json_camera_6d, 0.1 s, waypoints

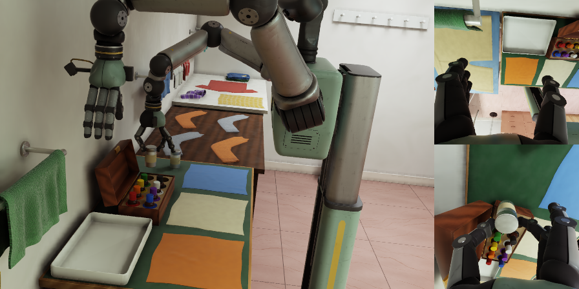R -244 11 1674, -9 94 32, 95 -1 30, 36, tips 0 -28 145, 23 78 145, 0 26 146, -23 78 145. L -247 -51 1031, -8 94 33, 9 -32 94, 126, tips 0 76 145, 23 -74 147, 0 -74 147, -23 -74 147. Base. Camera 733, 8 -94 -33
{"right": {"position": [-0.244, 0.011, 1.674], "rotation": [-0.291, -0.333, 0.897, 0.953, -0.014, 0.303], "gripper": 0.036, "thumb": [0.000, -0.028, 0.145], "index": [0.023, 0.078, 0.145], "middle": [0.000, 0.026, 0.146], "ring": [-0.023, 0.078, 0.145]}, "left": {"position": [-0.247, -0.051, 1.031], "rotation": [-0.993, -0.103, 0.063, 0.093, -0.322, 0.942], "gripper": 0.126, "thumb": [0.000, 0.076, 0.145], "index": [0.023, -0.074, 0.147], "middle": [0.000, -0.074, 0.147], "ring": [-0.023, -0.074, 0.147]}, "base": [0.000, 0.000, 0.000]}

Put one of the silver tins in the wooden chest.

{"right": {"position": [-0.246, 0.022, 1.650], "rotation": [-0.373, -0.330, 0.867, 0.924, -0.045, 0.380], "gripper": 0.022, "thumb": [0.000, -0.014, 0.141], "index": [0.023, 0.078, 0.145], "middle": [0.000, 0.006, 0.140], "ring": [-0.023, 0.079, 0.144]}, "left": {"position": [-0.247, -0.051, 1.031], "rotation": [-0.993, -0.104, 0.062, 0.093, -0.322, 0.942], "gripper": 0.126, "thumb": [0.000, 0.076, 0.145], "index": [0.023, -0.074, 0.147], "middle": [0.000, -0.074, 0.147], "ring": [-0.023, -0.074, 0.147]}, "base": [0.000, 0.000, -0.001]}
